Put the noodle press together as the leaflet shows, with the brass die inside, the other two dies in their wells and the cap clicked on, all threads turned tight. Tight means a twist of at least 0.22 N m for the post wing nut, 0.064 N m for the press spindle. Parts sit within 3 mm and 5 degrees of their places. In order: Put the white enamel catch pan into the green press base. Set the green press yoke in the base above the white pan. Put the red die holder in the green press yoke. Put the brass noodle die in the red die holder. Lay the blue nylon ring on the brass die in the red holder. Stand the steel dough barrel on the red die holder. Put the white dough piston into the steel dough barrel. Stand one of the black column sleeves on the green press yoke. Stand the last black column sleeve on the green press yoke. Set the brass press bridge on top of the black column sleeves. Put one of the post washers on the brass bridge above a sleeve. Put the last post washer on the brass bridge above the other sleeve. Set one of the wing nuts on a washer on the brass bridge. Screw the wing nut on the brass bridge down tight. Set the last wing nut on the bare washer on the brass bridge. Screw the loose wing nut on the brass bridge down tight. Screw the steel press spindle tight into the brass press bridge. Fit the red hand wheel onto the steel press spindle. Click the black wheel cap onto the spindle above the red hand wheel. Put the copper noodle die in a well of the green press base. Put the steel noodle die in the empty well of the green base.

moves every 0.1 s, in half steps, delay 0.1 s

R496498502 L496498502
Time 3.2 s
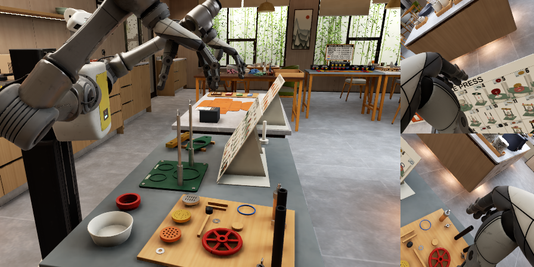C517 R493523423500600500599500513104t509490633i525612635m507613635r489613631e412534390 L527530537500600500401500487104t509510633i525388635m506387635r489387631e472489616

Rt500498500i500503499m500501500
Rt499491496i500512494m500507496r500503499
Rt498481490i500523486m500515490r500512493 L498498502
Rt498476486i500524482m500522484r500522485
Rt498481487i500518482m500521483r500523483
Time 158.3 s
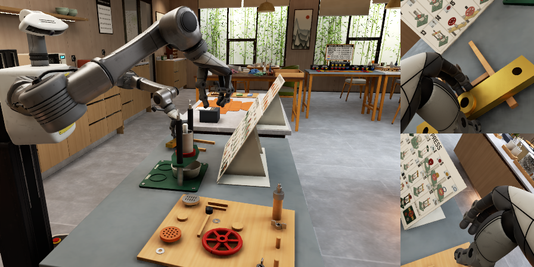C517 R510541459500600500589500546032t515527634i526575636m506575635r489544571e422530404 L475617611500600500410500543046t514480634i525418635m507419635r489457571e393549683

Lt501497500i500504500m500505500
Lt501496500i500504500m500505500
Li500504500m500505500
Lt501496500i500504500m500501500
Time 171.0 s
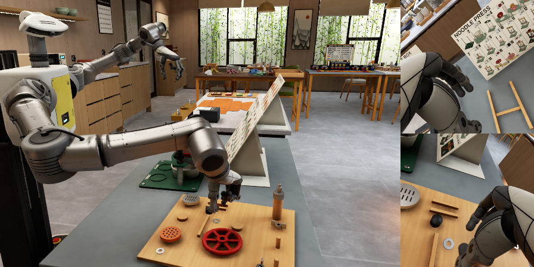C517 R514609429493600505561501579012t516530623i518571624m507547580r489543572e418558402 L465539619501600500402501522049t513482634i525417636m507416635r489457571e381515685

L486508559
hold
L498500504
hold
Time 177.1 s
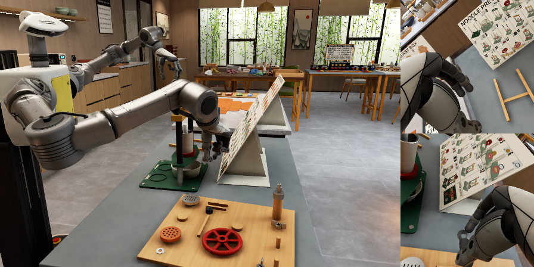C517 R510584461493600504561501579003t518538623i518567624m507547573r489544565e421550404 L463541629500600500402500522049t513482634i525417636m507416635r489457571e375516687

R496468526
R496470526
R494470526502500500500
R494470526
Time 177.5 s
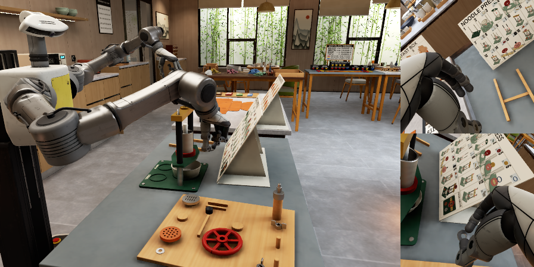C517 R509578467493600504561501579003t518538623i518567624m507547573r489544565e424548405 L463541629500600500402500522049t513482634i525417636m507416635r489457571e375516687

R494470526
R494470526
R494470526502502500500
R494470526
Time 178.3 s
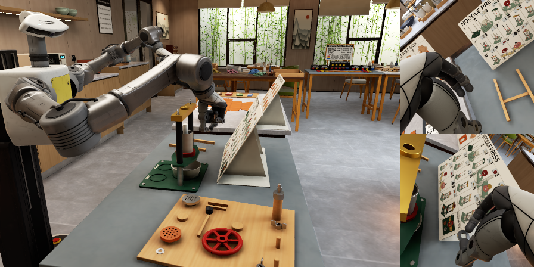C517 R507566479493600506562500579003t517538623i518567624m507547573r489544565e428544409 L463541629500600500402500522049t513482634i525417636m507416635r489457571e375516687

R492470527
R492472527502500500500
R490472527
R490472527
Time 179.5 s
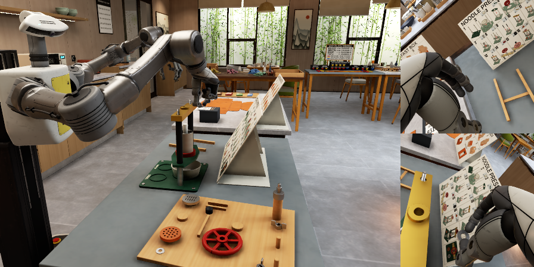C517 R502550498493599508564499577003t517537623i519566624m507547574r489544566e436538416 L463541629500600500402500522049t513482634i525417636m507416635r489457571e375516687

R486486533
R486488533
R486488535502502500500
R486490535
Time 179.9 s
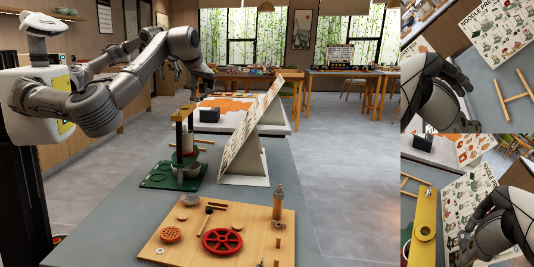C517 R499547506493599508564498576003t517537623i519566624m507547574r489544566e439537420 L463541629500600500402500522049t513482634i525417636m507416635r489457571e375516687

R486492535
R486492535
R486494535
R486496535502502500500
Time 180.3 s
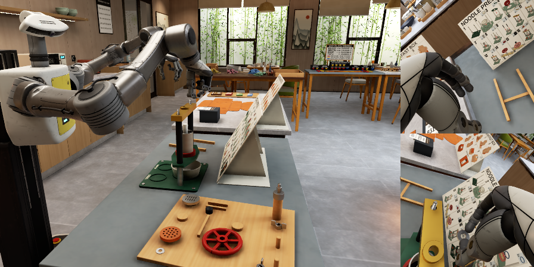C517 R497546514493599509565498576003t517537623i519566624m507547574r489544566e442536424 L463541629500600500402500522049t513482634i525417636m507416635r489457571e375516687

R486496535
R485496537
R486498535
R486500535
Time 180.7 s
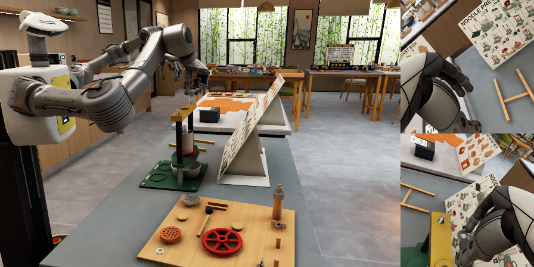C517 R494545522493599509565498576003t517537623i519566624m507547574r489544566e445536428 L463541629500600500402500522049t513482634i525417636m507416635r489457571e375516687

R486500535
R486500535
R486504535502502500500
R486508533
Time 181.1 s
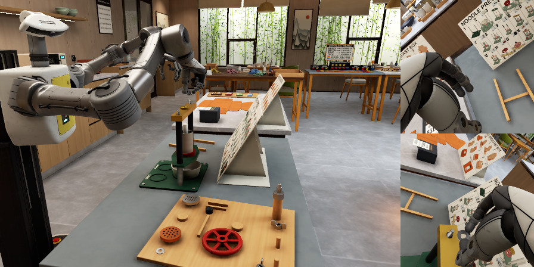C517 R492546530493599510566497575003t517537623i519566624m507547574r489544566e448537433 L463541629500600500402500522049t513482634i525417636m507416635r489457571e375516687

R491512521
R495516508
R496512498
R498504496
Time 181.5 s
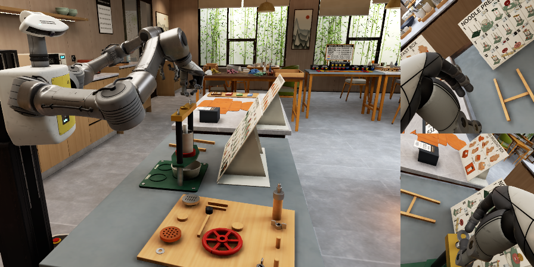C517 R491549534493599510566497575003t517537623i519566624m507547574r489544566e449538434 L463541629500600500402500522049t513482634i525417636m507416635r489457571e374516687

L498498498
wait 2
R498498498
R498498496
R498500496
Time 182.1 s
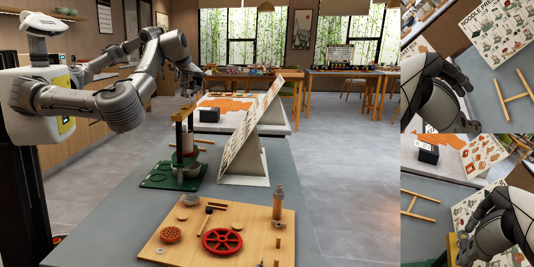C517 R491549533493599510566497575003t517537623i519566624m507547574r489544566e449539434 L463541629500600500402500522049t513482634i525417636m507416635r489457571e374516687

R498500496
hold
hold
R502504496498500502500
R506508494498500504500
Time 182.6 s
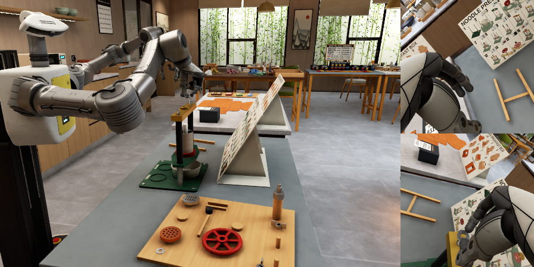C517 R491549533493599510566497575003t517537623i519566624m507547574r489544566e449539434 L463541629500600500402500522049t513482634i525417636m507416635r489457571e374516687

R506506496
R500504498
hold
R496500498
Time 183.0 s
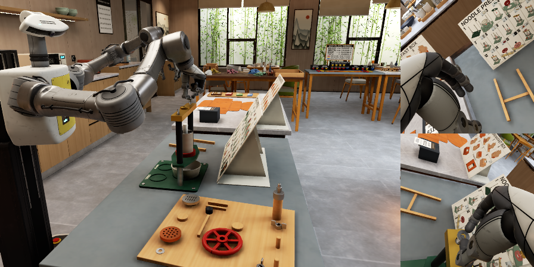C517 R492551533491599509566499575003t517537623i519566624m507547574r489544566e449539434 L463541629500600500402500522049t513482634i525417636m507416635r489457571e375516687

R498500498
R500502500
hold
R498502498
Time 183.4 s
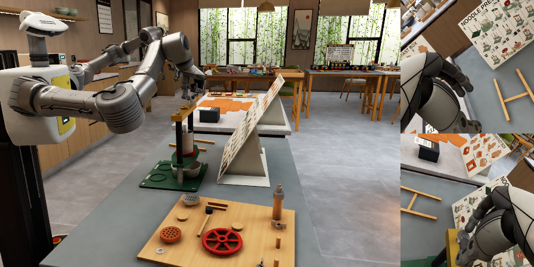C517 R492552533491599509566499575003t517537623i519566624m507547574r489544566e449540435 L463541629500600500402500522049t513482634i525417636m507416635r489457571e374516687

hold
hold
hold
R498510498
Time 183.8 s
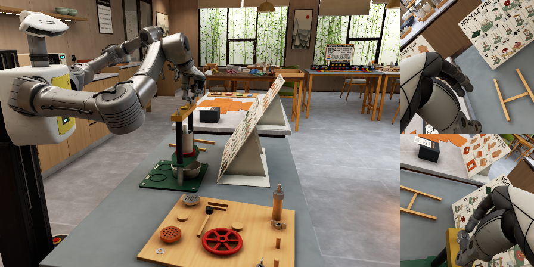C517 R492552533491599509566499575003t517537623i519566624m507547574r489544566e449540434 L463541629500600500402500522049t513482634i525417636m507416635r489457571e374516687

R498522498
R498518498
hold
hold
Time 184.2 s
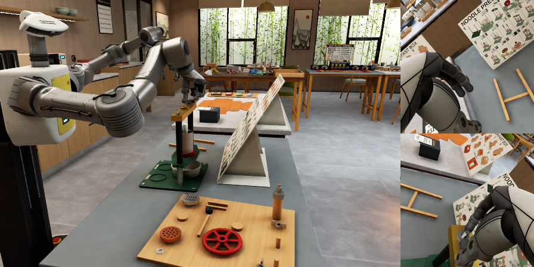C517 R492555533491599509566499575003t517537623i519566624m507547574r489544566e449542434 L463541629500600500402500522049t513482634i525417636m507416635r489457571e374516687

hold
Rt500502499i500498499
Rt500501500i500499500
Rt500499500i500501500
hold
Rt500498500i500502500
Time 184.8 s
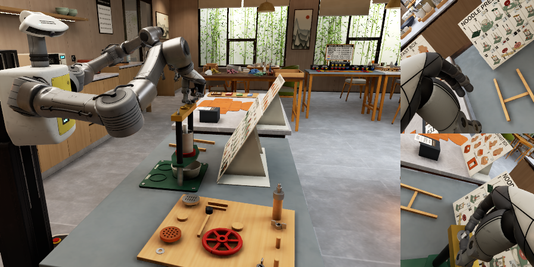C517 R492555533491599509566499575004t517537623i519567624m507547574r489544566e449542434 L463541629500600500402500522049t513482634i525417636m507416635r489457571e374516687

Rt499494500i499505500m500500503r500499503
Rt499493500i499505500m500500505r500499504
Ri499503500m500500505r500499504
Rt500498499i500500499
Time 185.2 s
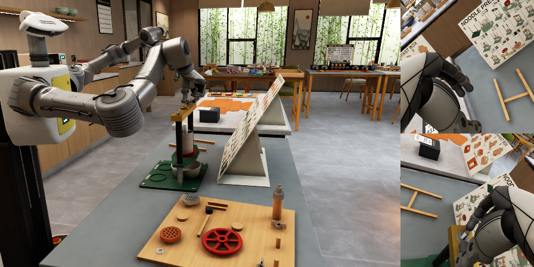C517 R492555533491599509566499575012t516531623i518572624m507547577r489543569e449542434 L463541629500600500402500522049t513482634i525417636m507416635r489457571e374516687

Ri500499500m500500502r500500502
R498490496
R500474494
R502460476
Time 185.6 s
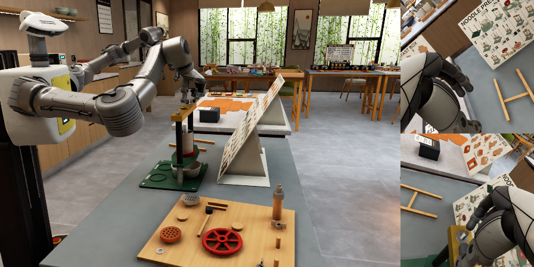C517 R492552532491599509566499575013t516530622i518572624m507547580r489543571e449540434 L463541629500600500402500522049t513482634i525417636m507416635r489457571e374516687

R504458448
R506460419498504500500
R509462401498510500500e462474444
R506470391500514500500e451476435
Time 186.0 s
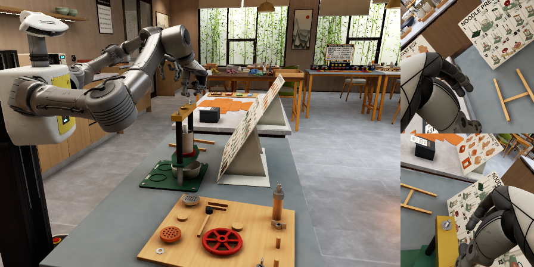C517 R494545517492599509569499573013t516530622i518571624m507547580r489543571e443535425 L463541629500600500402500522049t513482634i525417636m507416635r489457571e374516687

R502480390500516500500
R496494388498518500500
R490510390498520500500
R485524393498520500500
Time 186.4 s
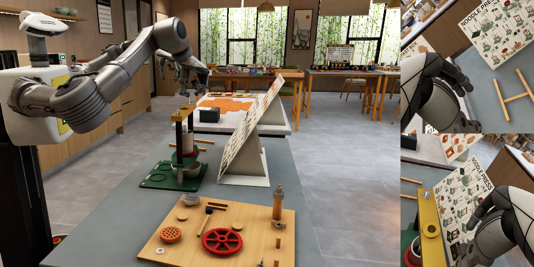C517 R493544490494599510579499561013t516530622i518571624m507547580r489543571e429533409 L463541629500600500402500522049t513482634i525417636m507416635r489457571e374516687

R481536395498522500500
R479546399498522500500
R479552403496524500500
R480556407496524500500
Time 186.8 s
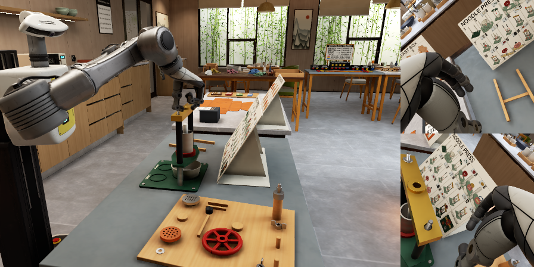C517 R489555469495599509588500547013t516530622i518571624m507547580r489543571e409531396 L463540629500600500402500522049t513482634i525417636m507416635r489457571e375516687

R478558409498522502500
R478560409498522500500
R480560407498524500500
R480562409498522500500
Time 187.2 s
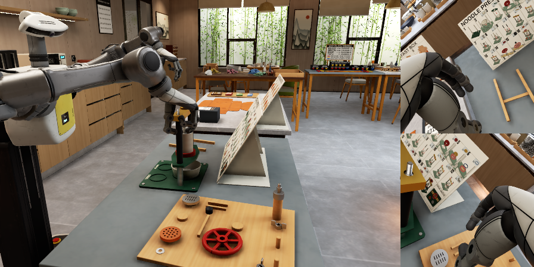C517 R486566451496599509594500533013t516530622i518571624m507547580r489543571e389522390 L463540628500600500402500522049t513482634i525417636m507416635r489457571e375516687

R482562409498520500500
R482562409498520500500
R482560411498518500500
R482560411498514500500
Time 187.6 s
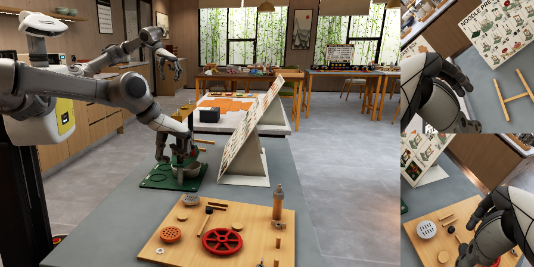C517 R482580432497600509598501519013t516530622i518571624m507547580r489543571e378509391 L463541629500600500402500522049t513482634i525417636m507416635r489457571e375516687

R482562409498512500500
R482564409
R484564409
R484564413
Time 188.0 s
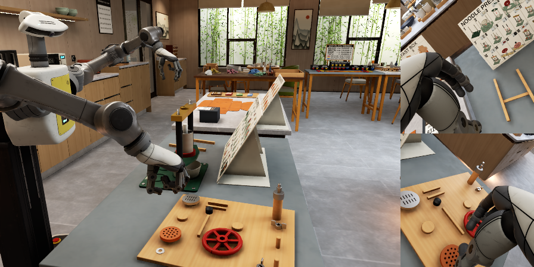C517 R479594412497600509599501514013t516530622i518571624m507547580r489543571e376506392 L463541629500600500402500522049t513482634i525417636m507416635r489457571e375516687

R484564415
R487556429
R491544455
R494526478
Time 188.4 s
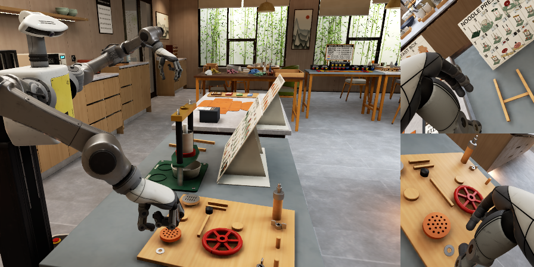C517 R476608397497600509599501514013t516530622i518571624m507547580r489543571e377511390 L463540628500600500402500522049t513482634i525417636m507416635r489457571e375516687

R495510492
hold
hold
hold
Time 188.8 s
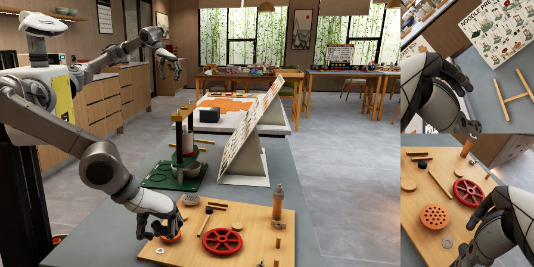C517 R476609396497600508599501514013t516530622i518571624m507547580r489543571e378512390 L463541628500600500402500522049t513482634i525417636m507416635r489457571e375516687

hold
hold
R498496504
hold
hold
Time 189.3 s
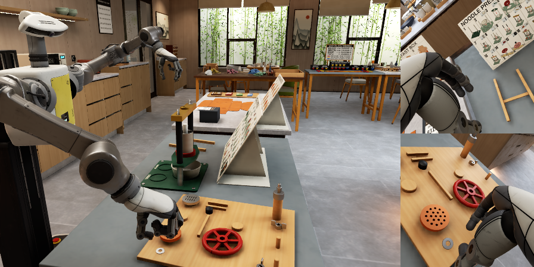C517 R476608397497600508599501514013t516530622i518571624m507547580r489543571e378512390 L463541628500600500402500522049t513482634i525417636m507416635r489457571e375516687

hold
R497518508500502498500
R495538516
R495548516
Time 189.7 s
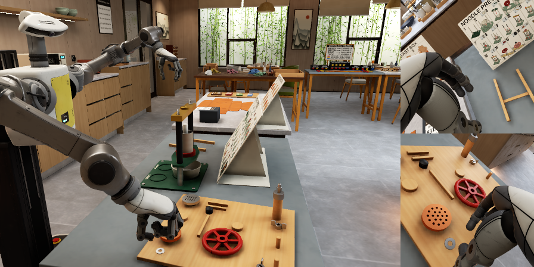C517 R476614399498600508599501513013t516530622i518571624m507547580r489543571e378514389 L463541628500600500402500522049t513482634i525417636m507416635r489457571e375516687

R497544510
R496534504
R496520502
R498508502
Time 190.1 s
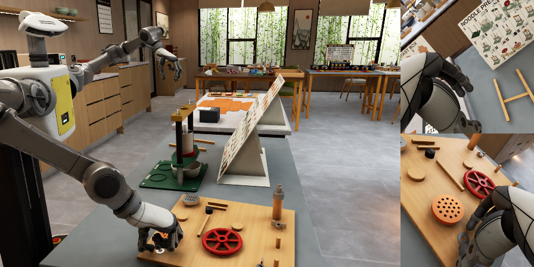C517 R476620400498600508599501513013t516530622i518571624m507547580r489543571e379520388 L463540628500600500402500522049t513482634i525417636m507416635r489457571e375516687

hold
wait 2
Rt500501500i500499500
Rt501504500i501496500
hold
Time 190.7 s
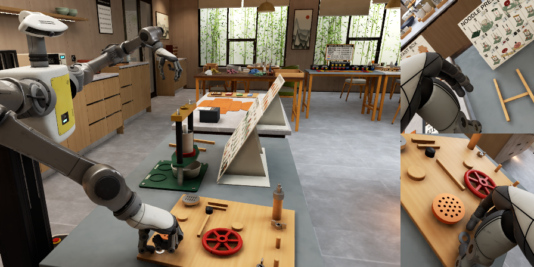C517 R476621400498600508599500513010t517532622i518569623m507547580r489543571e379521388 L463541628500600500402500521049t513482634i525417636m507416635r489457571e375516687

R496500500t501504500i501496500
Rt501504500i500496500
Rt501504500i500496500
Rt501504500i500496500
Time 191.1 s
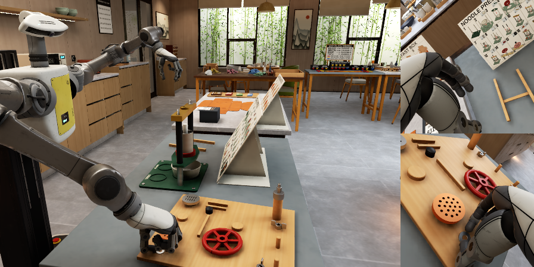C517 R476621400498600508599501513004t517536622i518566624m507547580r489543571e379521388 L463541629500600500402500522049t513482634i525417636m507416635r489457571e375516687

Rt500499500i499500500
Rt500503499i500497499m500500499r500500499
Rm500500497r500500497
Rm500500496
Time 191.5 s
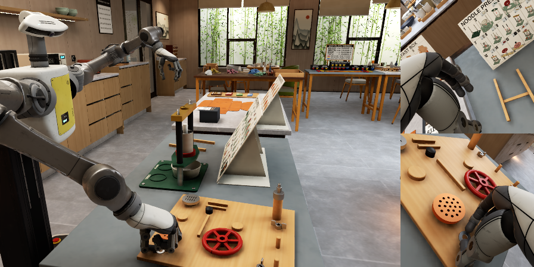C517 R476621400498600508599501513004t517536622i518566623m507547579r489543570e379521388 L463541629500600500402500522049t513482634i525417636m507416635r489457571e375516687

Rr500500497
Rm500500497r500500497
Rm500500497
Rr500501498
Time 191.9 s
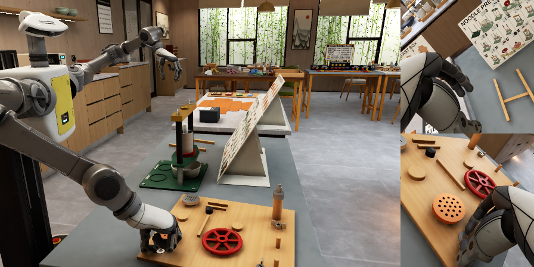C517 R476621400498600508599501513004t517536622i518566623m507547573r489544566e379521388 L463541629500600500402500522049t513482634i525417636m507416635r489457571e375516687

hold
hold
R498492500
R498482500
R498472504
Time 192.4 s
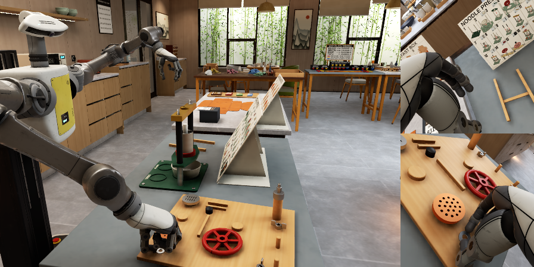C517 R476620400498600508599501513004t517537622i518566624m507547573r489544565e379519388 L463541628500600500402500522049t513482634i525417636m507416635r489457571e375516687

R499466508500498500500m500501500
R499464514
R499464518502498500500
R497464520502496500500
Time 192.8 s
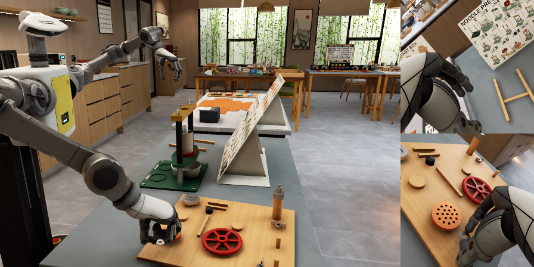C517 R476613401498600508599501514004t517537622i518566624m507547573r489544565e378514389 L463541628500600500402500522049t513482634i525417636m507416635r489457571e375516687

R498466522500496500500
R498466524500496500500
R498468526500496500500
R500468526500496500500
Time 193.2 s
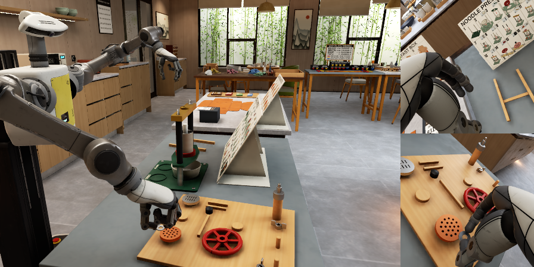C517 R476605407498600509599500517004t517537622i518566624m507548573r489544565e377509391 L463541628500600500402500522049t513482634i525417636m507416635r489457571e375516687

R500468526502496500500
R498470526502496500500
R498470526500496500500
R498468528500496500500
